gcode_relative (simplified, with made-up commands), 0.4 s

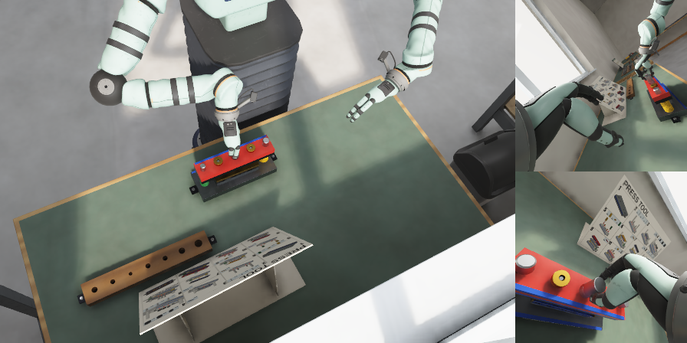R 370 -208 146, 0 1 -100, 94 -34 0, 11, tips 8 22 104, 13 54 105, 5 38 53. L 456 124 254, 0 -52 -85, -37 79 -49, 69, tips 13 2 105, 20 -80 105, 5 -81 105. Base. Camera 923 -454 1229, -38 23 -89, 44 90 4

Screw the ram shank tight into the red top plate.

T1 G91 G1 X-0.1 Y0.8 Z0.1 A0.0 B0.0 C0.0 S15.5
T1 M100 (thumb) -0.2 -4.6 0.9
T1 M100 (index) -0.2 3.6 -1.2
T2 G91 G1 X0.0 Y0.9 Z-0.1 A0.0 B0.0 C0.0 S69.3
